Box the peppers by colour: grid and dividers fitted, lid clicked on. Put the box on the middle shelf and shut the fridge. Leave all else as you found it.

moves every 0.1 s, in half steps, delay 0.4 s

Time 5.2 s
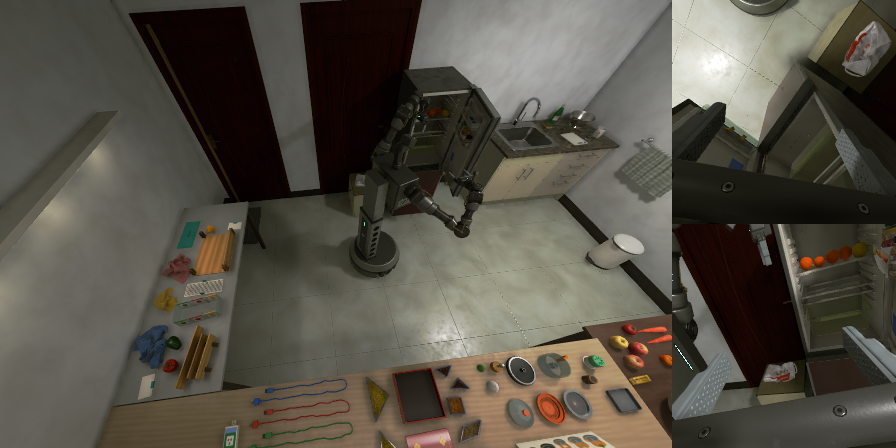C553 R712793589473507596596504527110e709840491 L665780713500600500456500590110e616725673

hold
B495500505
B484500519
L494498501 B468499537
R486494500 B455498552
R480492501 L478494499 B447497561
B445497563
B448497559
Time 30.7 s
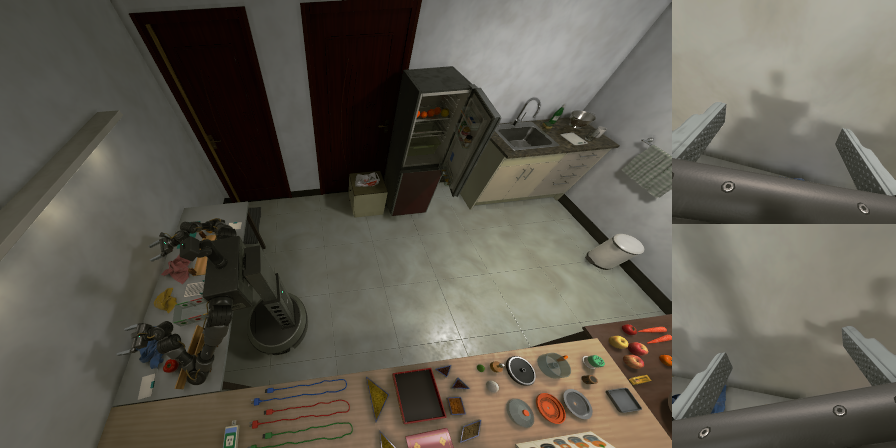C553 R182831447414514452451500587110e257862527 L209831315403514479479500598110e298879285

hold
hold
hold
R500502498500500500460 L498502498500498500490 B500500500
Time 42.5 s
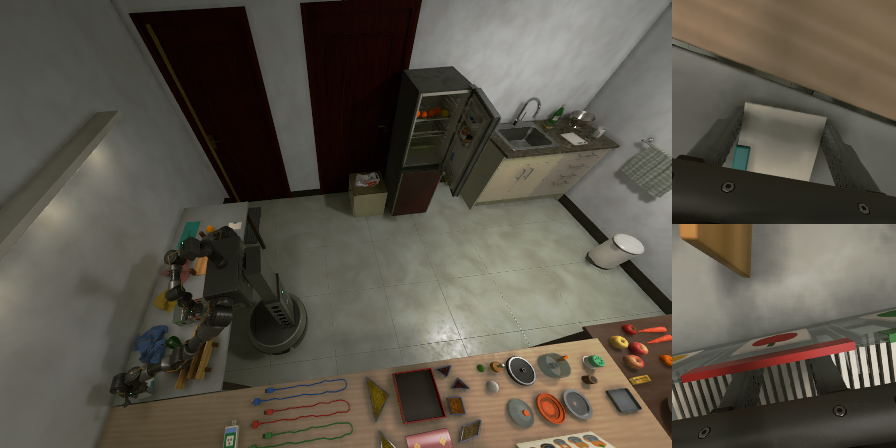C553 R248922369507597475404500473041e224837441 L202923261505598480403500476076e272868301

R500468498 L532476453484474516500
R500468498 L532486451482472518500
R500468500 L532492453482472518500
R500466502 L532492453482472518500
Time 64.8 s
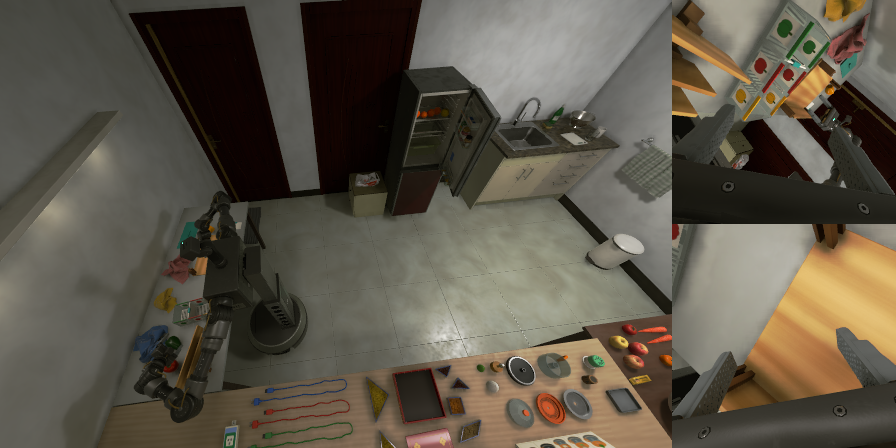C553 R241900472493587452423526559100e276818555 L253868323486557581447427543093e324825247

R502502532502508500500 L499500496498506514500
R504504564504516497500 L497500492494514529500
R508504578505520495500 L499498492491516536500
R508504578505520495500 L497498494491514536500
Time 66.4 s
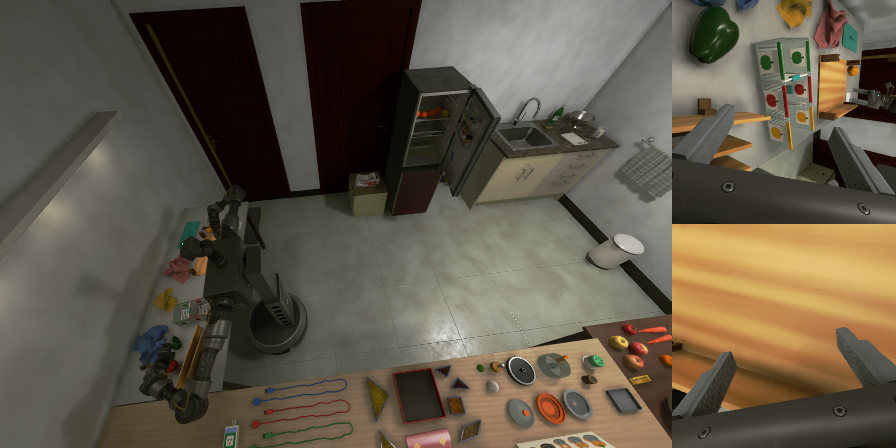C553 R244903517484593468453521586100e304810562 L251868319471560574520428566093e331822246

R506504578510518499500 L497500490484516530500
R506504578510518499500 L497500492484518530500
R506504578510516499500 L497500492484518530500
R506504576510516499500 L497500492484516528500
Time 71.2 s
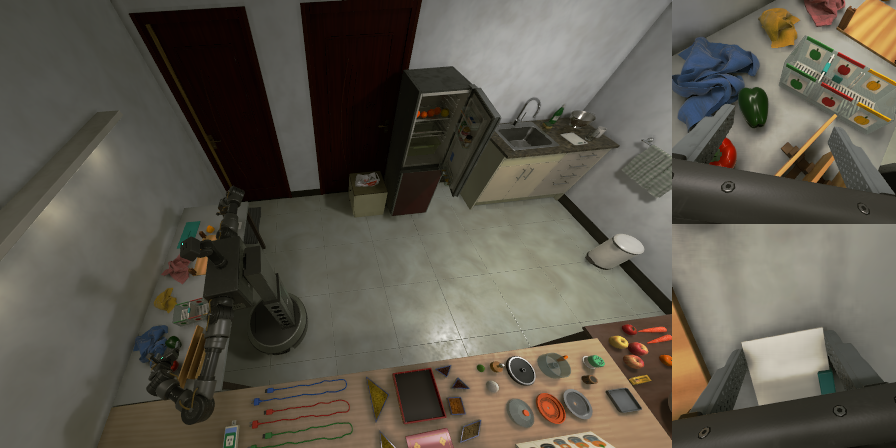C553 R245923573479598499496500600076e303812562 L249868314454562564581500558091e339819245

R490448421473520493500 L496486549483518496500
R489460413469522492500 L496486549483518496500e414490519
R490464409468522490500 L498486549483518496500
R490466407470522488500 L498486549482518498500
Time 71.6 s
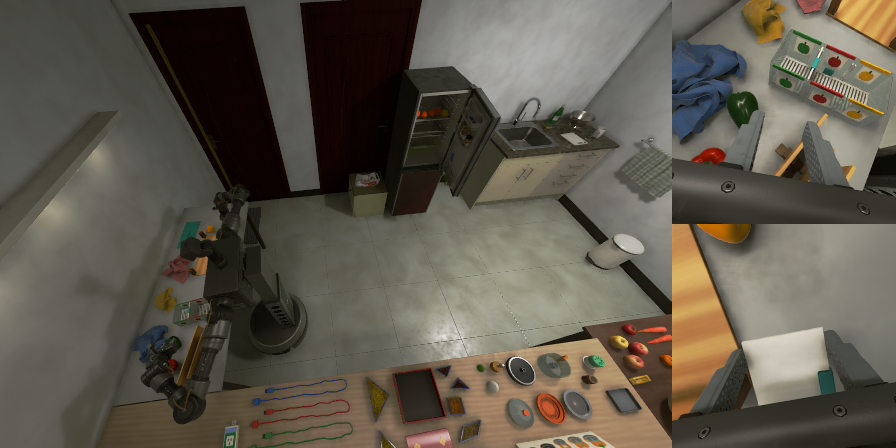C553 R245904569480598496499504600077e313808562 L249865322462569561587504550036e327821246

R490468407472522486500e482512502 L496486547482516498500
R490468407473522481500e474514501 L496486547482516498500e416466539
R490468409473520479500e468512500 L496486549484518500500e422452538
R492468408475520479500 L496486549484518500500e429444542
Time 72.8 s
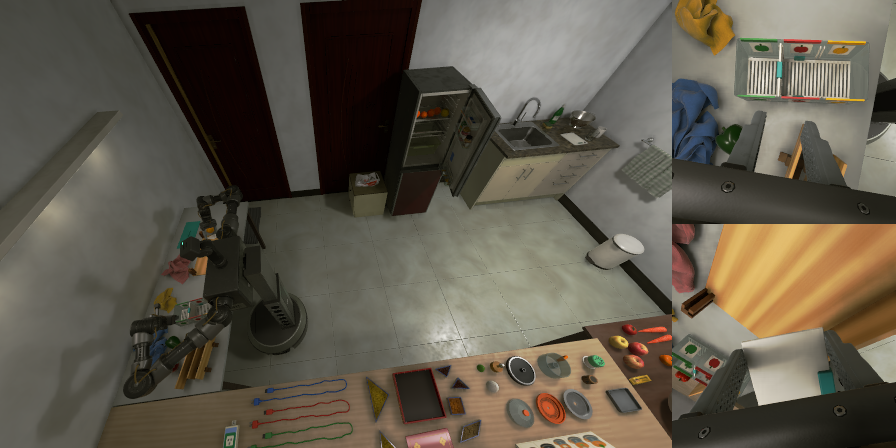C553 R240881512501587450553542574076e298811561 L246856353485590540599513509036e277800268

R495484414491514465500 L494484547483518506500e468442579
R495488416493512465500 L494486547483518506500e476440578
R495490416495510464500 L494484547485516506500e482446577
R493490416497510464500 L494482547485516506500e484454577
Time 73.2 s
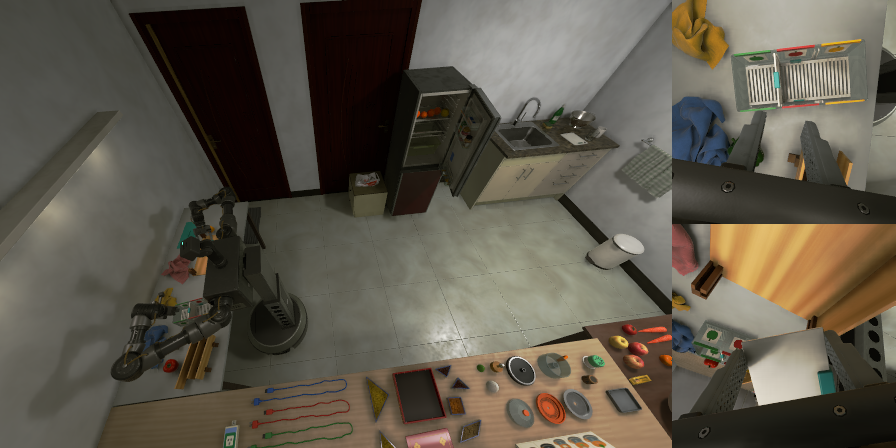C553 R238877496512580441568536564076e286812559 L245854362487594532599515497036e267786282

R493492416501508464500 L494484547485518508500e490450580
R493494418503508463500 L494484547485518508500e498446581
R495496418505506463500 L494484547485518508500e500454581
R496498420508506465500 L494484547485518510500e500464577
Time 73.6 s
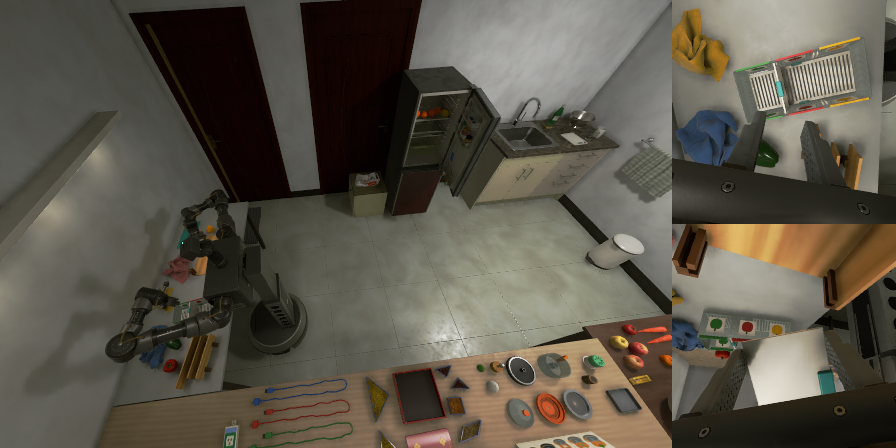C553 R237874475528571435582517555076e271814553 L243850373487597520596517480036e261774299

R494500422509504464500 L492482547487516510500
R494500422511504464500 L492482547487516510500
R494502424512504466500 L492484547487518510500e514466577
R494504424514504466500 L492484547487518512500e526458579
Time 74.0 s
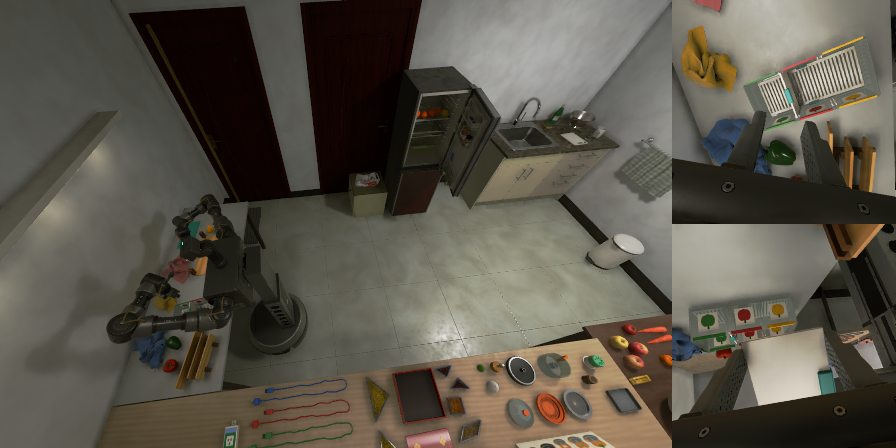C553 R236873460541564435586495550076e255817543 L242847382484598512593519468036e260763317

R494504424516502466500 L492484547487518512500e526464575
R494504426518500467500 L492490545487516510500
R495506428520500469500 L488510532491512507500
R494508426520498471500 L484530518495508505500
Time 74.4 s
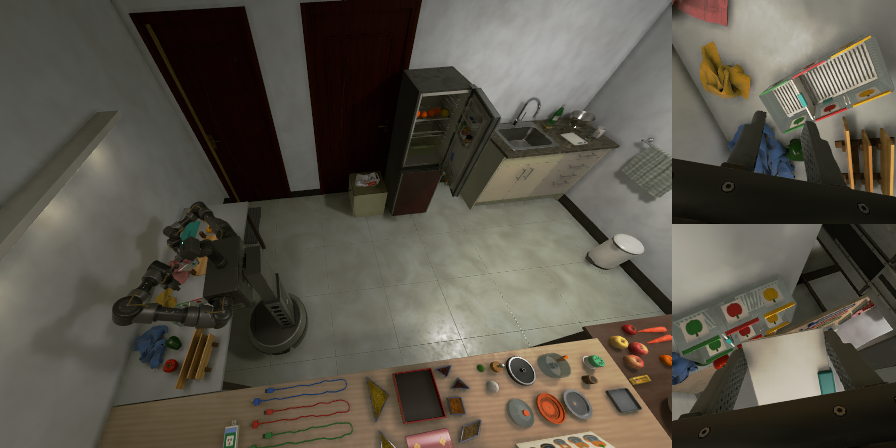C553 R235873441557555439582466545076e240821529 L240843394478597504585521452036e261757333

R493506428522498471500e455496399 L483542506
R493506432522498471500e458488397 L484544500
R494504442517498478500e474492411 L488538500
R499504458512500484500e482492436 L492530499500500502500
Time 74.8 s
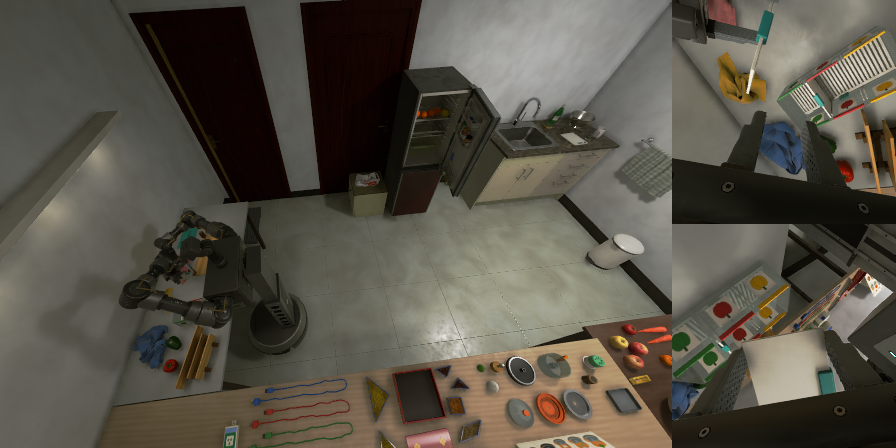C553 R234874425569547445571441539077e228825510 L238842403471596497578522441036e265752348

R499502480507500491500e491496465 L496516501
Re496498488
hold
R500498500
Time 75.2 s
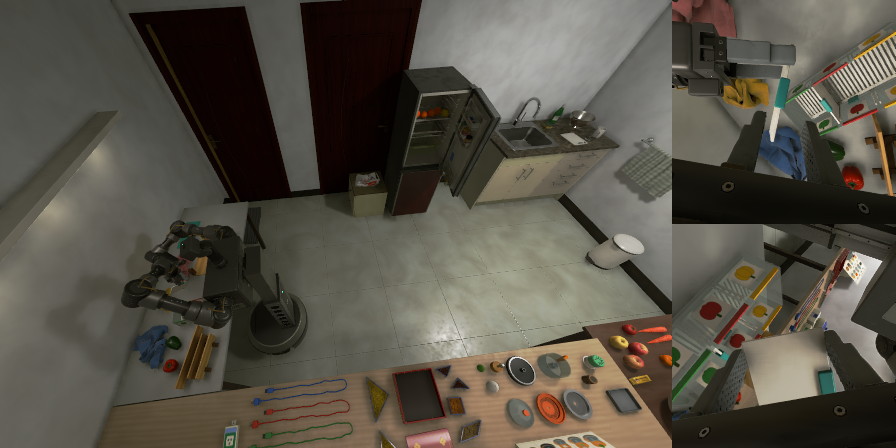C553 R232875411579540454556423529077e220824489 L234851404470595497577522440036e261758351

hold
hold
hold
L500502498
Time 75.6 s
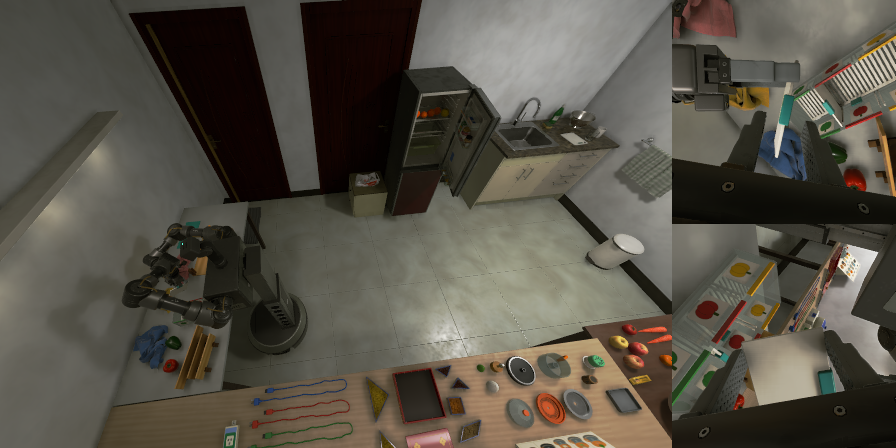C553 R232876408581538455553420527076e219823484 L234853404469595497576523439036e260760351

hold
hold
hold
L496518501
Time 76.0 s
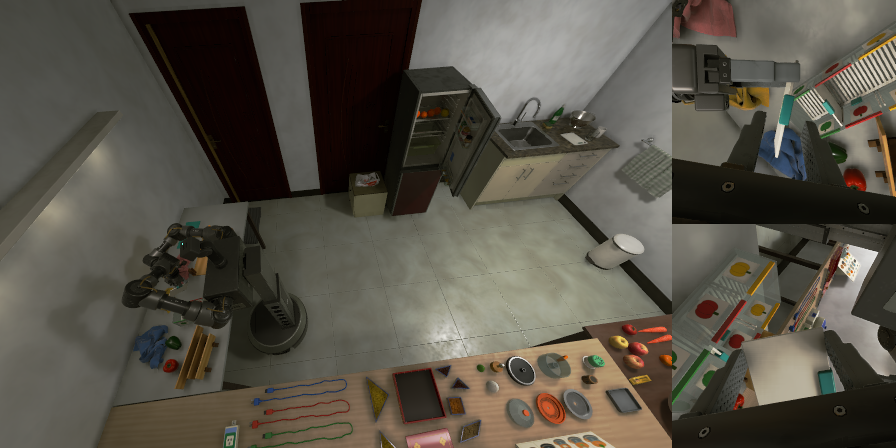C553 R232876408581538455553420527076e219823484 L234853404469595497576523440036e260760351

L492536499502500502500
L492540499
L492534497
L492530497500498500500
L492526499
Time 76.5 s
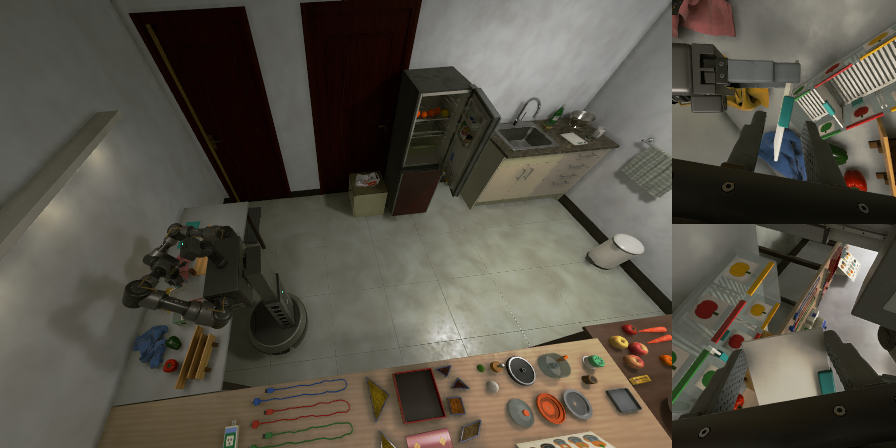C553 R232876408581538455553420527076e219823484 L233856403469595497576523440036e259761351

L496516501
hold
hold
L500498500500500500464
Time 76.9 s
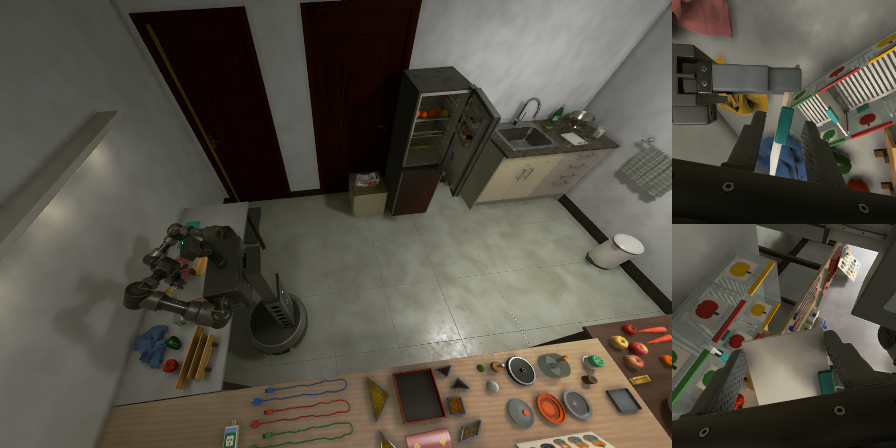C553 R232876408581538455553420527076e219823484 L231863403469595498577524440036e256766351

hold
hold
hold
hold
hold
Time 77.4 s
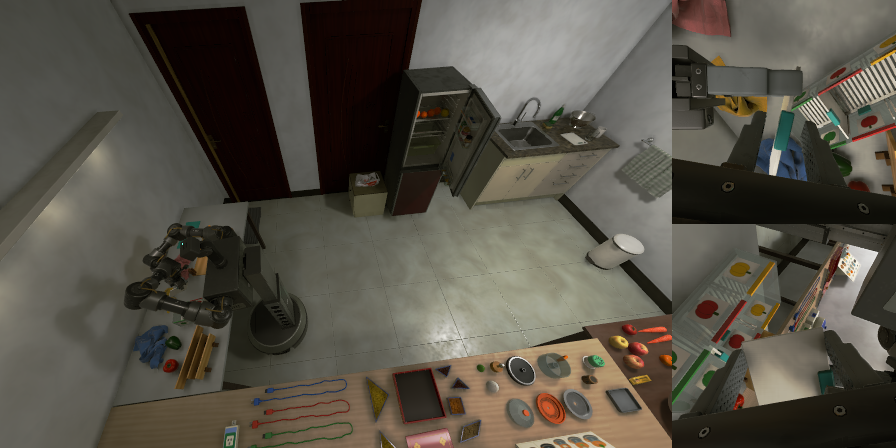C553 R232876408581538455553420527076e219823484 L231864403469595498577524440035e255768352

hold
hold
R502500500500500500518
hold
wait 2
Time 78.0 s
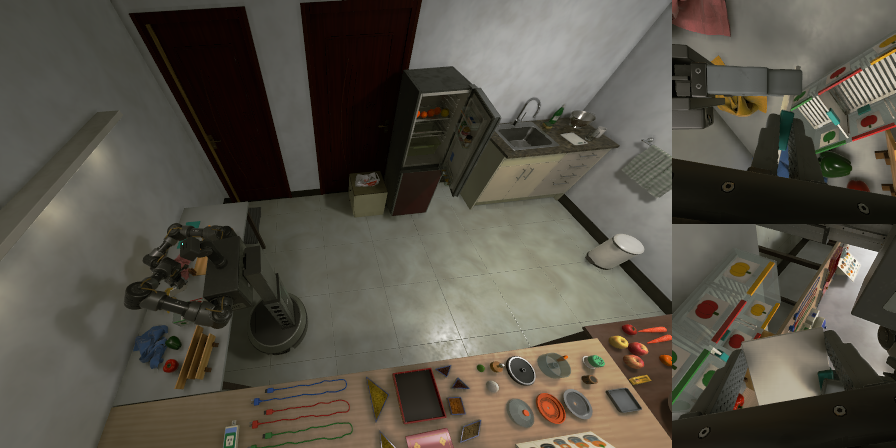C553 R232876408581538455553420527076e219823484 L231864403469595498577523440010e255768352

R492496503
R479490511
R472486516e494460489
R472486516e494458489
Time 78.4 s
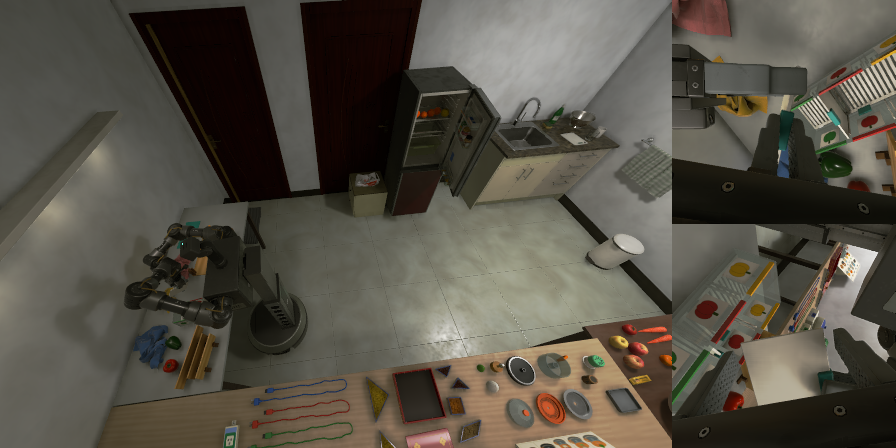C553 R232876408581538455553420527094e219823485 L230864403469595498577524440010e255768352

R479488513
hold
hold
R500500500
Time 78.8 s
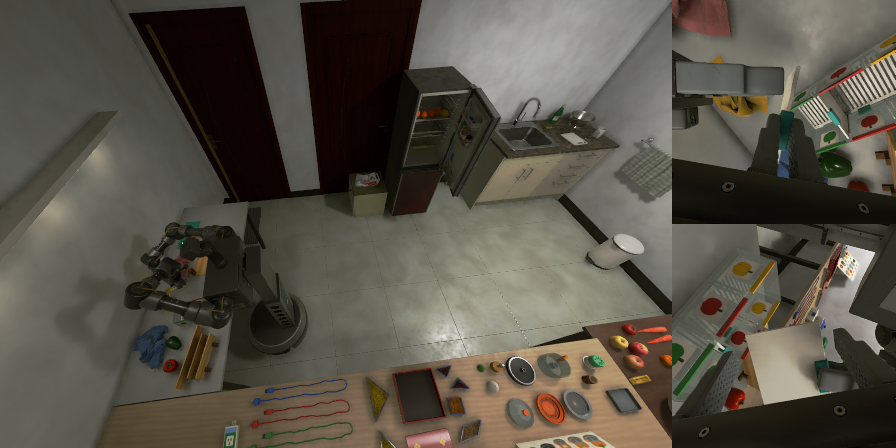C553 R228874410581538455553420527094e218818483 L230864403469595498577524440010e255768352

hold
R500500500
R499502510497500504506 L502500498
R498504529489500511500 L505502495502496500500
R494506547482502518500 L509504495506492497500
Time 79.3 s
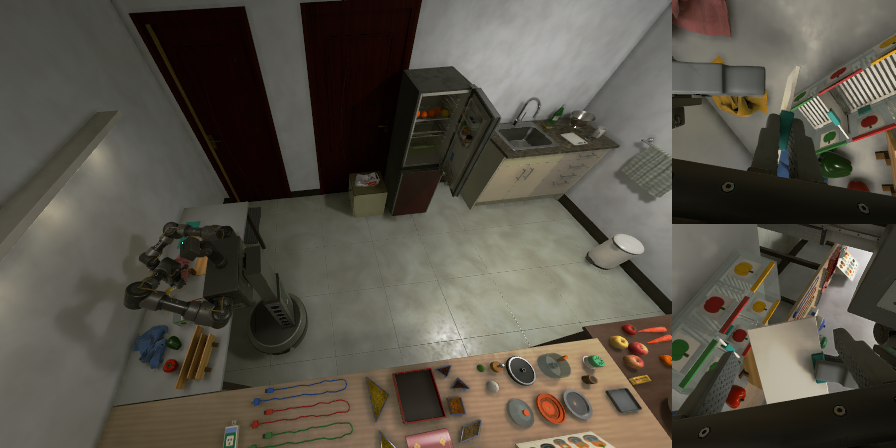C553 R226872412581538455553420527094e218815482 L231864403469595498577524440010e255768352

R492508564479502523500 L511506494505490495500
R491508570475502527500 L513506492507490495500
R491506572476502529500 L515506488507488495500
R491508572478502529500 L516508486509486495500
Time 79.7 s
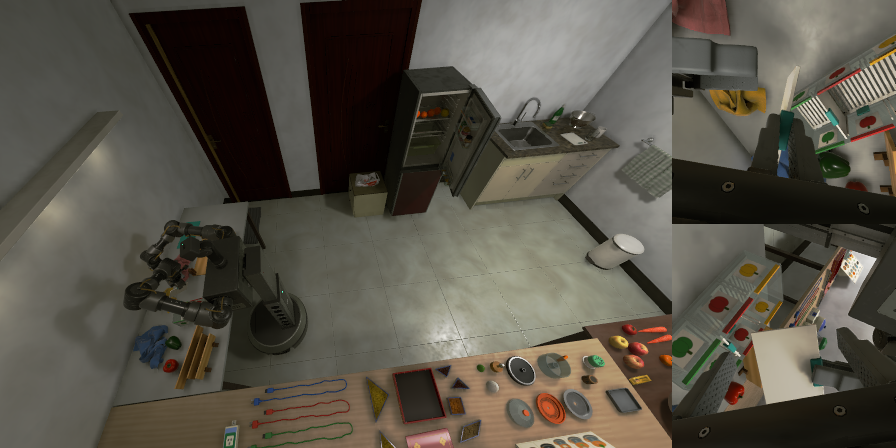C553 R225873416578540453557424531100e218815485 L231865402469595498578524442010e255768351

R491508574478502531500 L519510487509484493500
R491508574480500533500 L517508488509486493500
R490508576484500534500 L517508488507486493500
R488508576486502534500 L517508488507486495500
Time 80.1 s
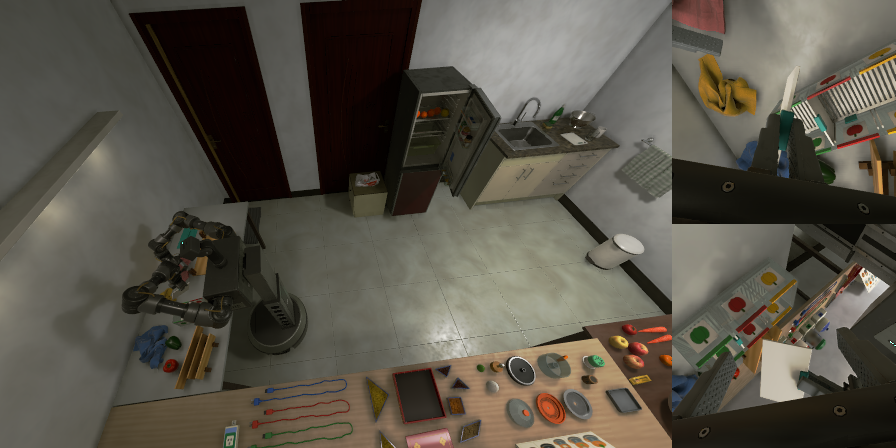C553 R223875431569546444571444542100e224815504 L234866400473596501583524450010e254769347

R488510576487500536500e550482562 L517508488509486495500
R490510578491500538500 L515506488509486495500
R488508578493500537500 L515506488509486493500
R488510578495498537500 L517508490509486493500
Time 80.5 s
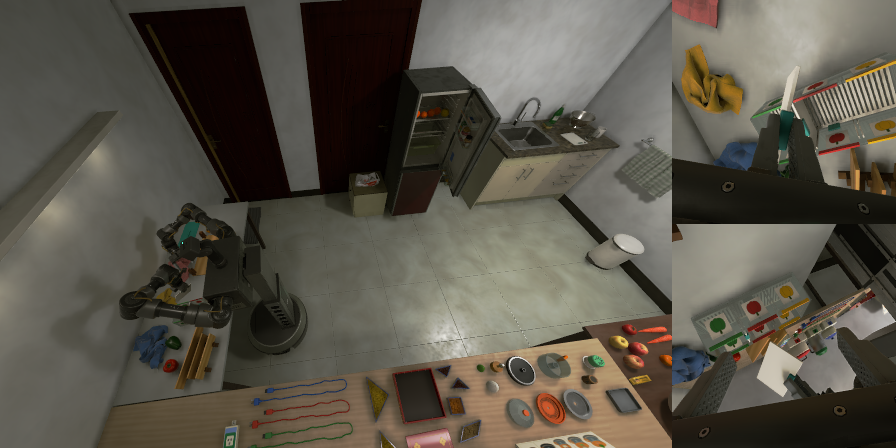C553 R221877447556553436583469547100e233813521 L238868398477597505589523461010e252771341

R488510580499498538500 L517508490509486493500
R488510580503498538500 L515508488507486495500
R488510580505496538500 L515508488507486495500
R488510580507494535500 L515506488509486495500
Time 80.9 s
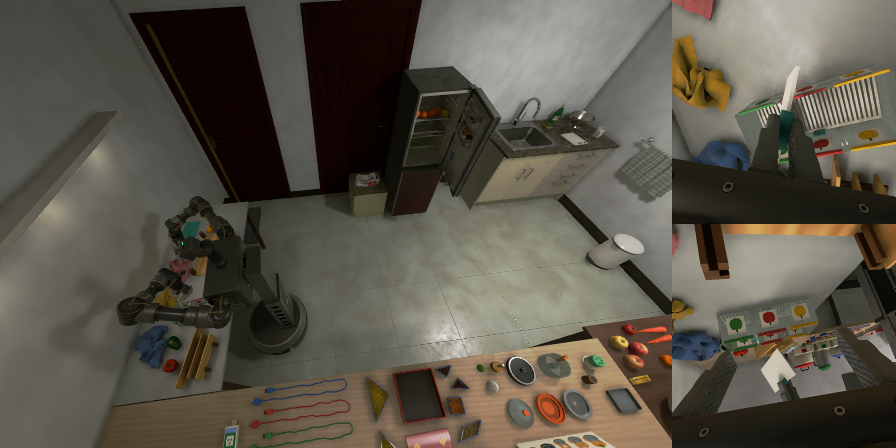C553 R218879463541561432587496549100e245809535 L241870396481598509594521472010e251774336

R489510582509494535500 L515506488509486493500
R488510580513494535500 L515508488509486493500
R489510582515492534500 L517508488509486493500
R489508582517492534500 L517508490507486495500
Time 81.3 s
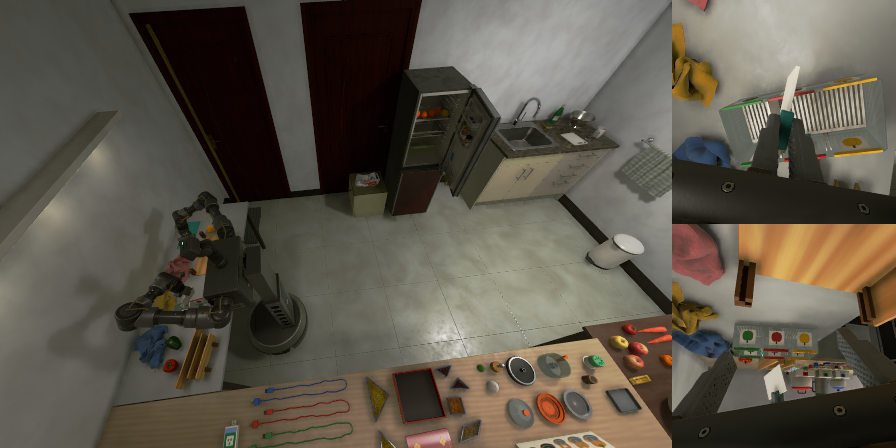C553 R215881478526570433585517550100e256808544 L244871394483598513597519482010e251777330

R489510582521492534500 L515506488507486495500
R488510580522490531500 L515506488509486495500
R488508578524488529500 L517508488509486493500
R490508578526488527500 L515508488509486493500
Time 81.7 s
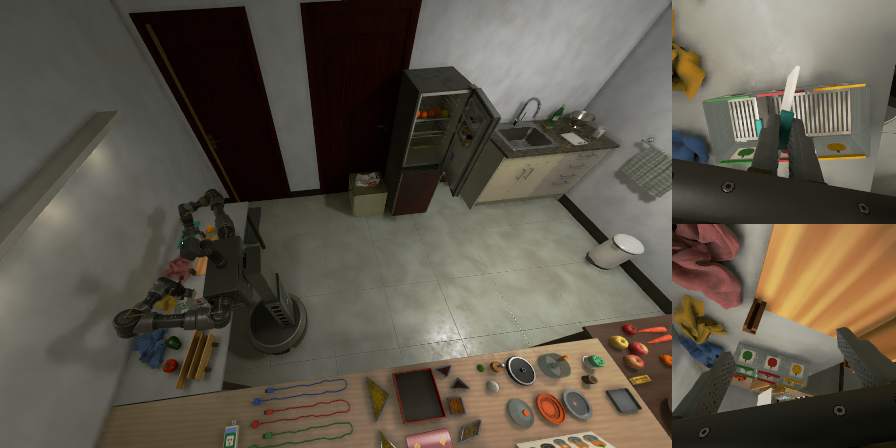C553 R212883498508580441573536558100e266808551 L247873391487597519599515495010e250780323

R490508576525488525500 L515506488509486495500e505508475
R490508578527488523500 L515506490509486495500
R490506576529488522500 L517508490507486493500
R492508576531488520500 L515508488507486493500
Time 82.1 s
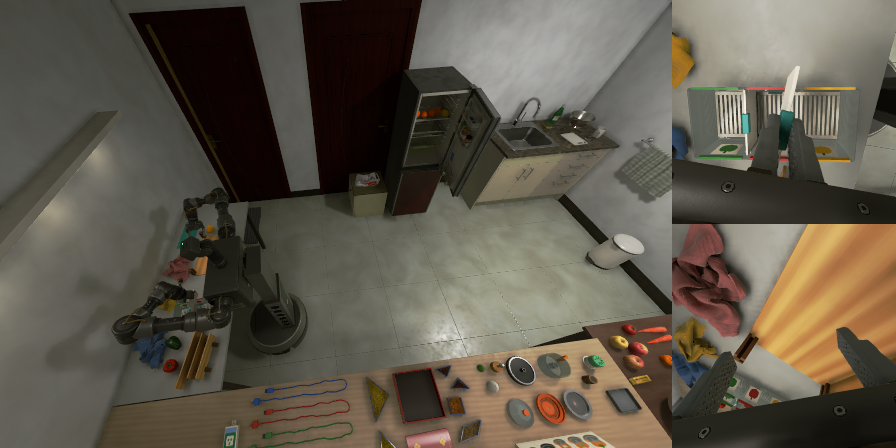C553 R210885515492589454559541569100e275810555 L251875389489597523599510506010e251783317

R491506574533486518500 L515506488509486495500
R491506574532486516500 L513508490507488495500
R493506571532486514500 L511508491505490495500
R491506572534486512500 L507510493504492497500
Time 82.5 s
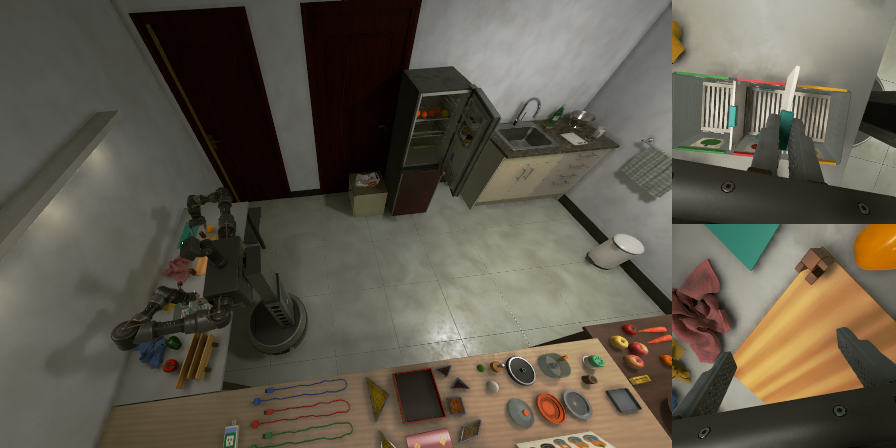C553 R208887532480594471546535582100e281811557 L254876387490595528598505517010e251786312

R491504572534486512500 L504516497
R492504564532488510500 L502520500502498500500
R495502551525490509500 L502518500
R496500531515494506500 L500514498
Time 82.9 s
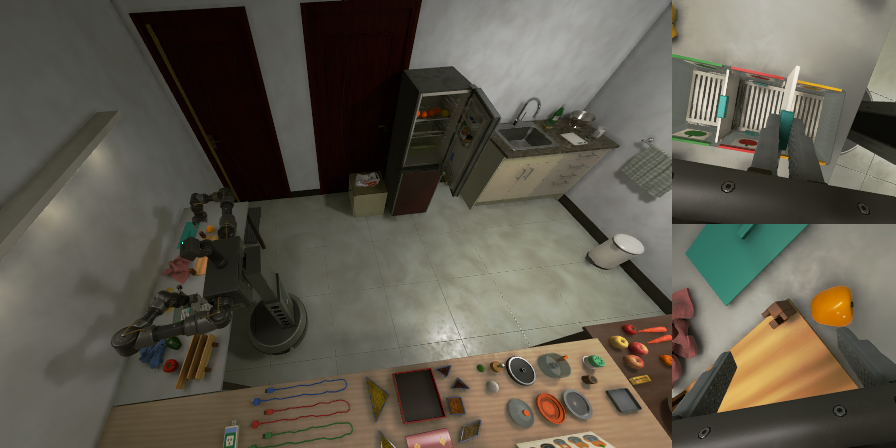C553 R206888546472595489534521591100e285813559 L256878385491594532597501525010e252789307

R500500512506498503500
R500500502
hold
hold
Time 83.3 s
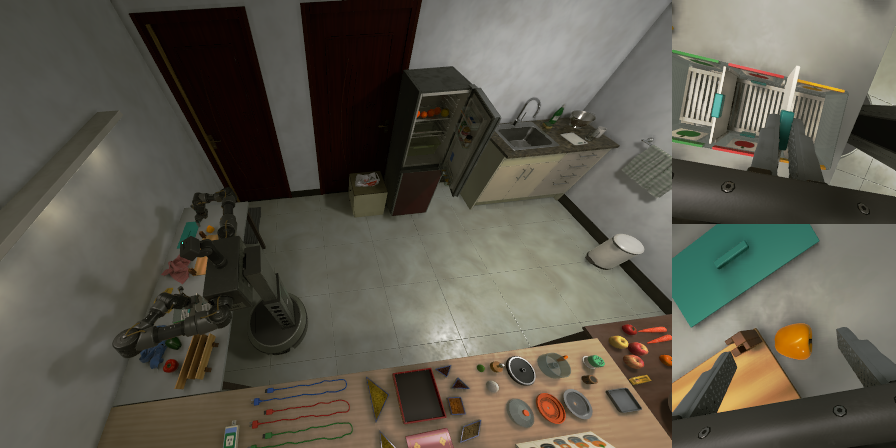C553 R204889560465593508524501597100e288814559 L257882384490594533596500527010e252793306

hold
L500500500498500498500
L500498502490500497500
L500500502483500496500
L503504504487500496500
L500508502
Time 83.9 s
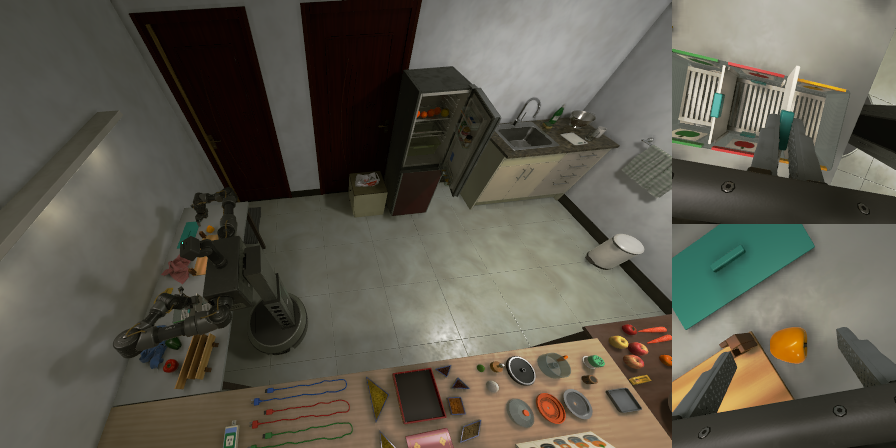C553 R204889561464593509524500597100e289814559 L257882384490594533596500527010e251794305

L500510498
L502512498
L501508504
L499506508
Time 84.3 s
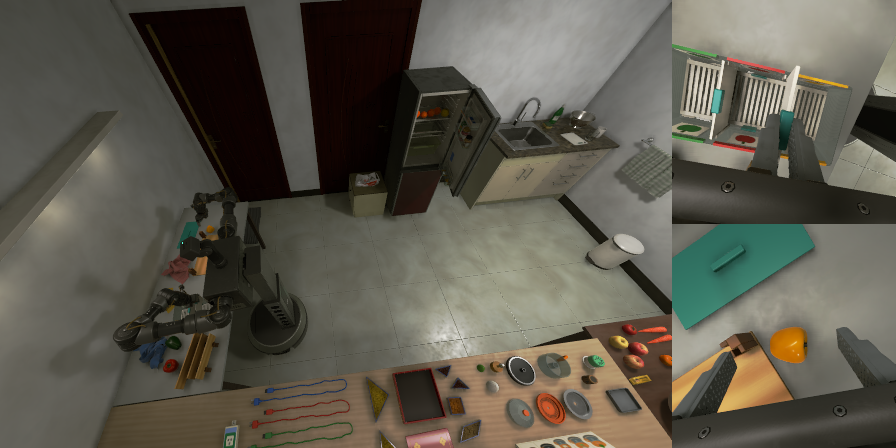C553 R204889561464593509524500597100e289814559 L257882385492596526596500527010e250791312

L499508506502502502500
L500510500504502501500
L501508496508500501500
L501508494510500503500
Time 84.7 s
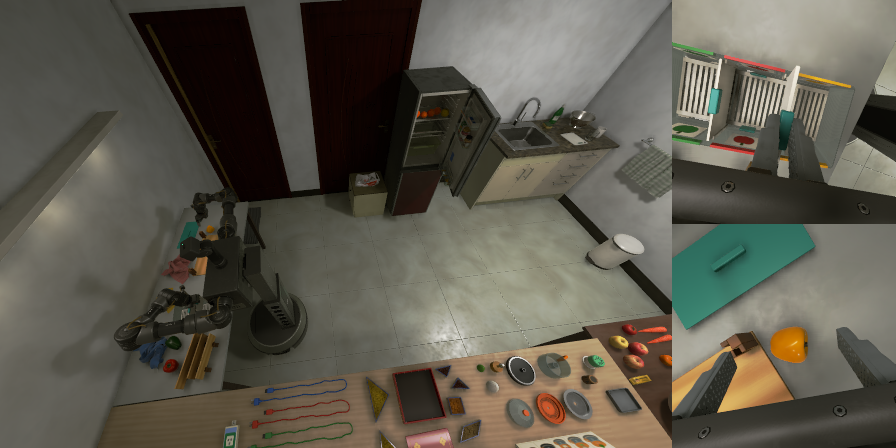C553 R204889561464593509524500597100e289814559 L257885385493597525596500527010e249793313

L501508494508500503500
L501508494506500501500
L501510496504500501500
L502512498
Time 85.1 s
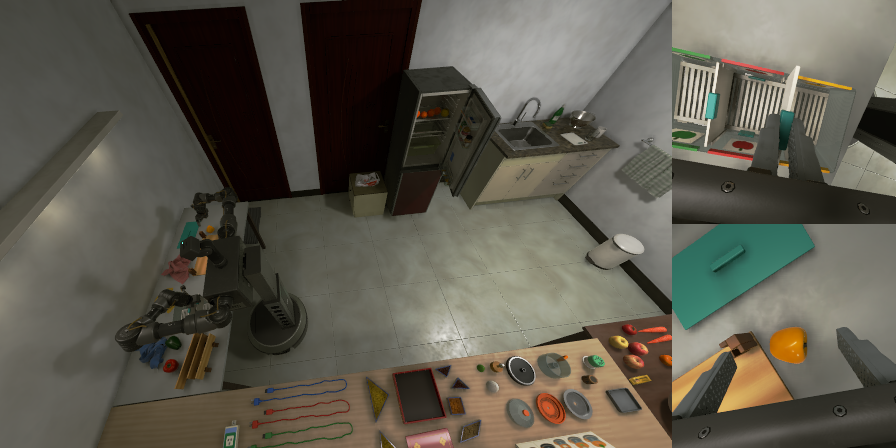C553 R204889561464593509524500597100e289814559 L256886385493596528596500527010e249796311

L500512500
L500510500
hold
hold
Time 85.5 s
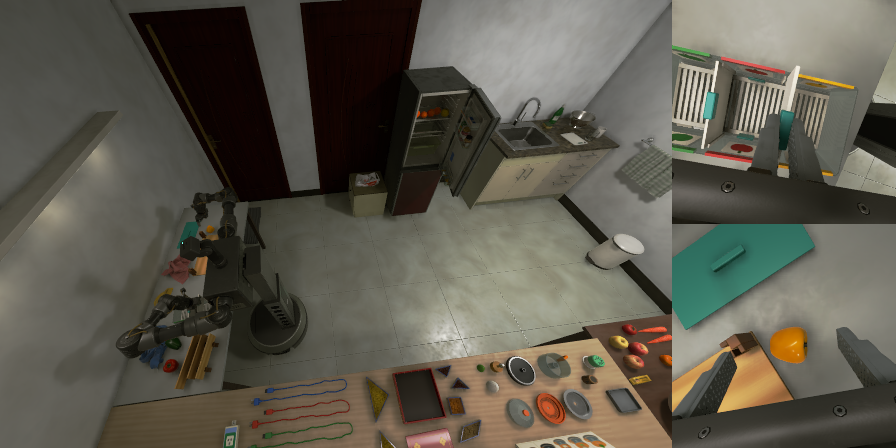C553 R204889561464593509524500597100e289814559 L257889384491594533596500527010e250800306

hold
L500518500
L500538500
L500548498
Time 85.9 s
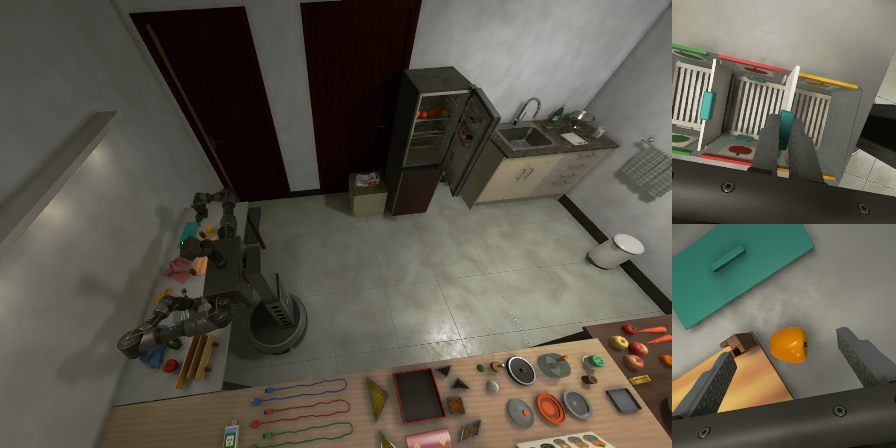C553 R204889561464593509524500597100e289814559 L257891384491594533596500527010e250802306

L500548498
L500542500e498534500
L502536500
L502530500
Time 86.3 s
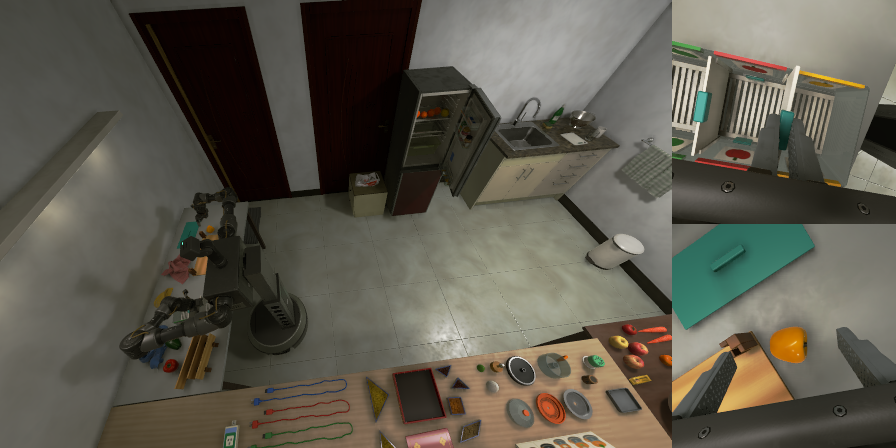C553 R204889561464593509524500597100e289814559 L257896384491594533596500527010e250806306

L502522500
hold
hold
L500502500
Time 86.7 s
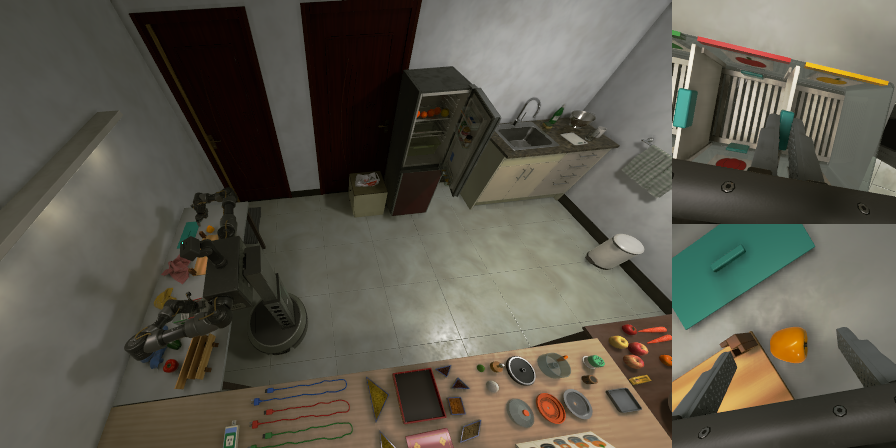C553 R204889561464593509524500597100e289814559 L257905384491594533596500527010e249814306

hold
L500502500500500500514
L500500500
hold
hold
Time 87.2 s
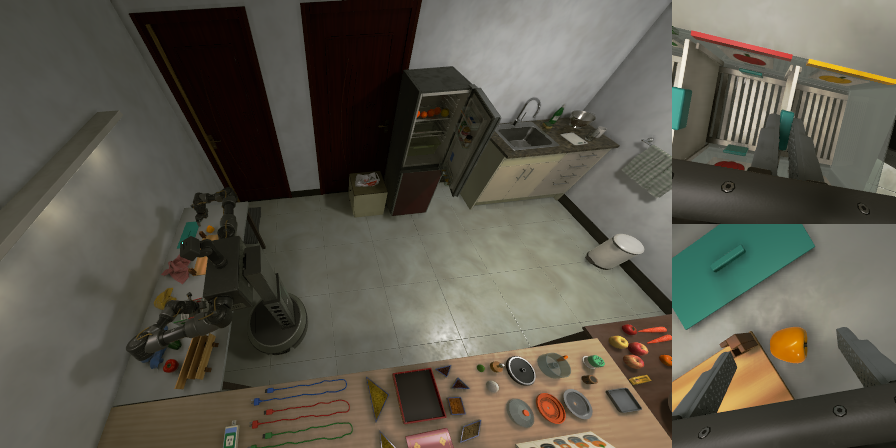C553 R204889561464593509524500597100e289814559 L257906384491594533596500527010e250817306

hold
hold
R500506500498492498484 L500474500
R502512500496482497500 L500448498500498500540
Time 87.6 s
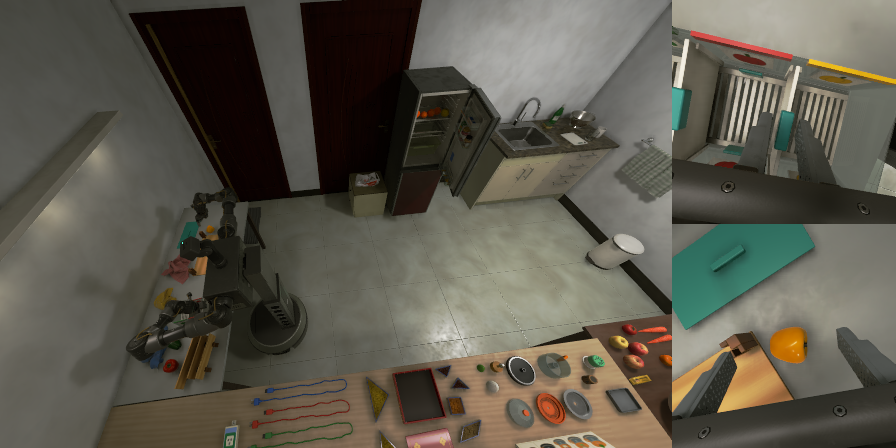C553 R204889561464593509524500597100e289814559 L257907384491594533596500527024e249817306

R502518500496472497500 L492436489500494498540
R502520500497466496500 L482436474497490496540
R502520500502464498500 L466448452495480495540
R500516500504464499500 L453462434493472493540
R500514500504464501500 L446470424491468493528e528452454
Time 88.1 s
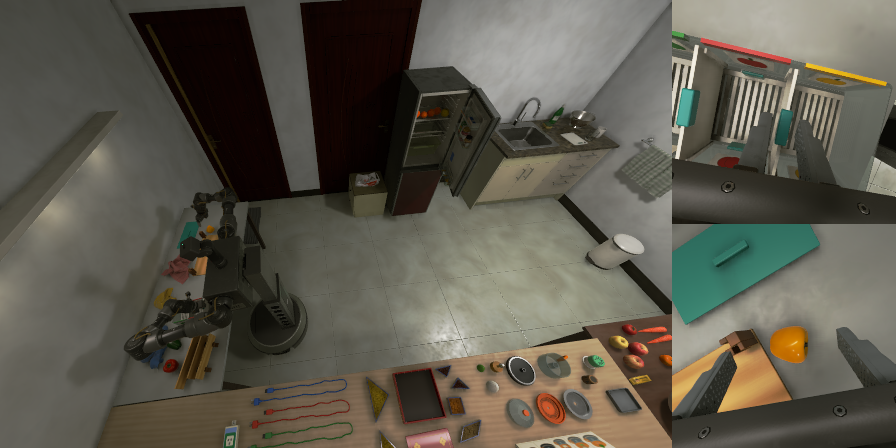C553 R204890561465593505518501598100e288814559 L257901384490594533596500527024e249812306

R502514498504464501500 L448474426491468493500
R502514500504464501500 L448484426489468493500
R502514502502466502500 L448494426489468493500
R502512500502466502500 L446508426491468493500
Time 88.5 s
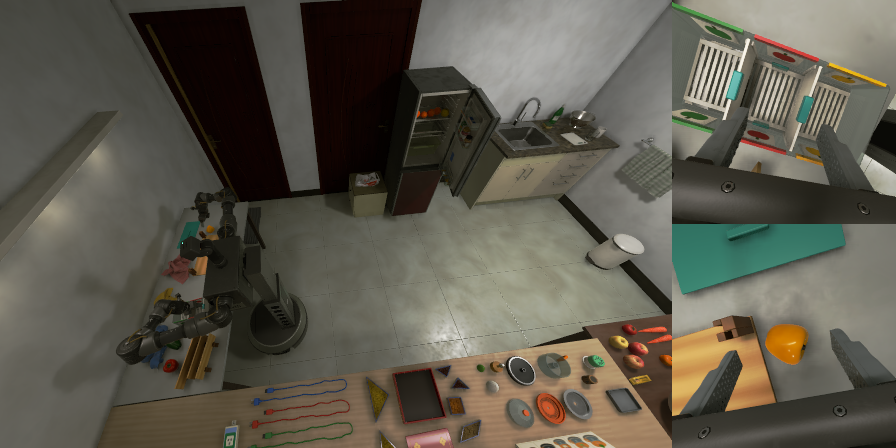C553 R204894561466594497495501600089e287814559 L252891377490595529593498538068e254801298

R502510498502464502500 L448520424491468493500
R502510498500464502500 L450534424491468493500
R502510498498464500500 L450544426491466493500
R502510498496464501500 L448548428491468493500
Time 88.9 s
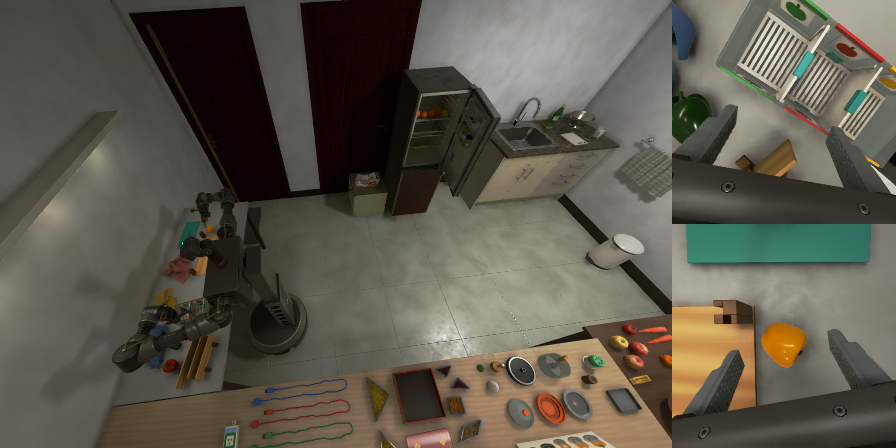C553 R205898561467594490466498594084e286814559 L239886359489598519579497561089e259794291

R502508498496466501500 L451548432491470493500e494522503
R502506498496472501500 L462538444491476495500
R502506500496480501500 L472528459494482497500
R502504500498488500500 L487514477
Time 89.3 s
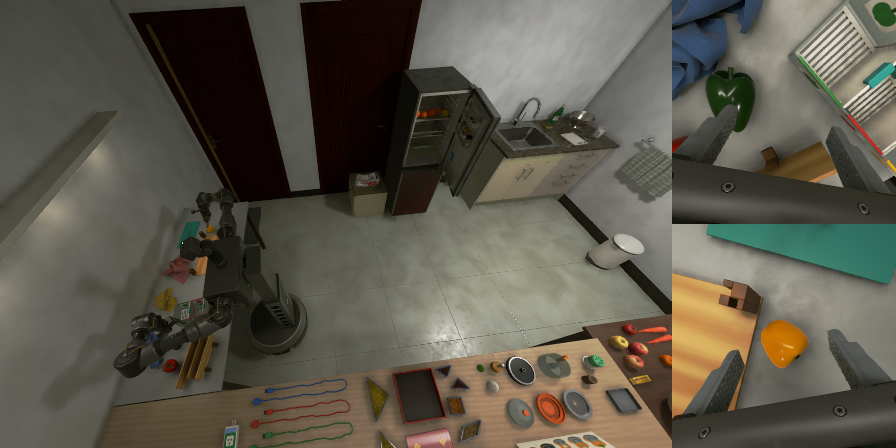C553 R205900561470594482442497582084e283814558 L228893343491599511562497579089e261798287

hold
hold
hold
L500500500500498500500
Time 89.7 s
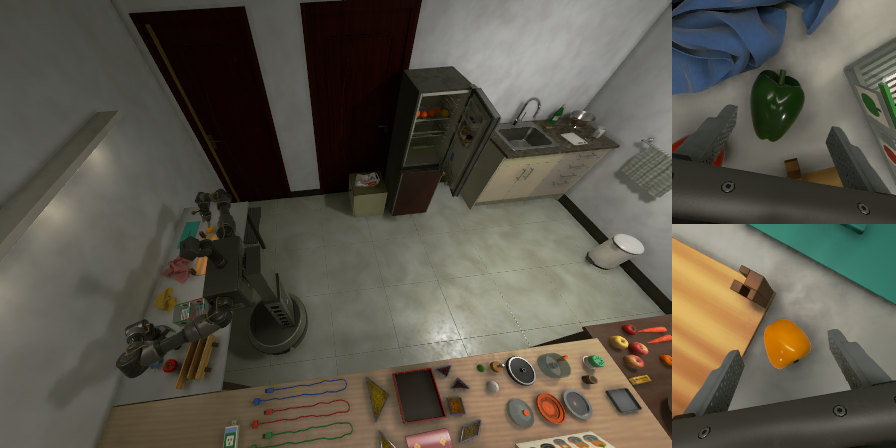C553 R205902560474593473426500568084e277814556 L220901331495600504546499589089e259803288

hold
R500510500500500500497 L498510502500500500497
R500532498500502498496 L497528504500500502496
R500548498 L498540502
